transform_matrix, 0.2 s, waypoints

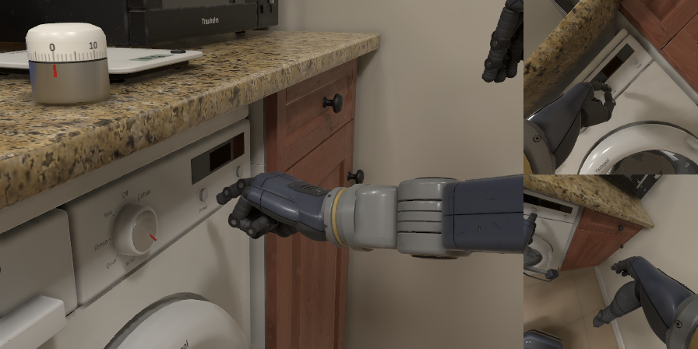R 427 33 908, 0 0 -100, 100 0 0, 96, tips 15 -12 123, 21 106 124, 4 106 125, -13 107 122, -28 104 102. L 536 328 722, 51 43 -74, -69 -31 -65, 0, tips 32 -78 95, 29 -110 121, 5 -40 64, -10 -37 59, -22 -38 54. Camera -57 547 1003, 88 -36 -30, -38 -93 -1
right matrix: 0.000 1.000 -0.003 0.427 1.000 0.000 -0.002 0.033 -0.002 -0.003 -1.000 0.908; gripper: 0.096; thumb: 0.015 -0.012 0.123; index: 0.021 0.106 0.124; middle: 0.004 0.106 0.125; ring: -0.013 0.107 0.122; little: -0.028 0.104 0.102
left matrix: 0.516 -0.690 0.508 0.536 -0.845 -0.313 0.433 0.328 -0.139 -0.653 -0.745 0.722; gripper: 0.000; thumb: 0.032 -0.078 0.095; index: 0.029 -0.110 0.121; middle: 0.005 -0.040 0.064; ring: -0.010 -0.037 0.059; little: -0.022 -0.038 0.054

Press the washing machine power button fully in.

right matrix: 0.000 1.000 -0.001 0.426 1.000 0.000 -0.001 0.033 -0.001 -0.001 -1.000 0.908
left matrix: 0.516 -0.690 0.508 0.542 -0.845 -0.313 0.433 0.332 -0.140 -0.653 -0.745 0.723; index: 0.029 -0.109 0.122; ring: -0.010 -0.038 0.059; little: -0.021 -0.037 0.055
